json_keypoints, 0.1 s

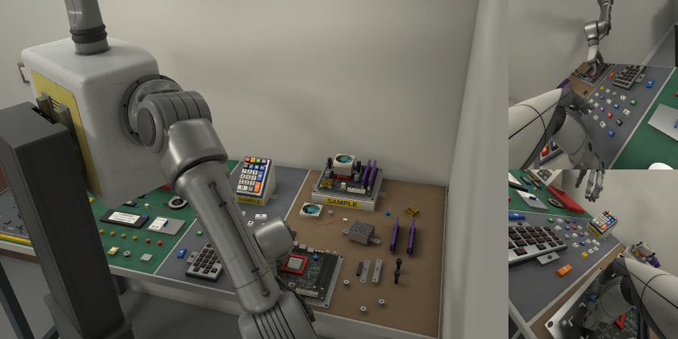R 309 -197 20, 2 3 -100, 73 68 3, 6, tips 17 36 122, 18 68 123, 7 48 67, -11 47 60. L 378 192 133, 0 0 -100, -14 99 0, 104, tips 9 10 133, 25 -112 135, 7 -113 135, -11 -113 131. Base. Camera -307 -903 880, 54 67 -51, 75 -66 -7
{"right": {"points": [306.2, -199.7, 139.6, 299.5, -205.4, 19.2, 318.3, -187.9, 20.1], "thumb": [17.3, 36.1, 121.9], "index": [18.2, 67.7, 123.2], "middle": [7.1, 48.5, 67.4], "ring": [-10.7, 46.6, 60.4]}, "left": {"points": [377.9, 192.4, 253.0, 369.6, 253.2, 132.7, 386.9, 130.7, 133.2], "thumb": [8.8, 9.9, 133.1], "index": [24.9, -112.5, 134.8], "middle": [6.5, -112.6, 135.3], "ring": [-11.3, -113.2, 131.3]}, "base": [0.0, 0.0, 0.000]}

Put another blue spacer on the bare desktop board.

{"right": {"points": [310.2, -199.9, 144.1, 301.9, -207.2, 23.6, 324.0, -186.5, 24.6], "thumb": [16.3, 31.1, 122.0], "index": [17.2, 70.7, 123.2], "middle": [7.1, 47.5, 70.4], "ring": [-10.7, 45.6, 62.4]}, "base": [0.1, 0.0, 0.000]}
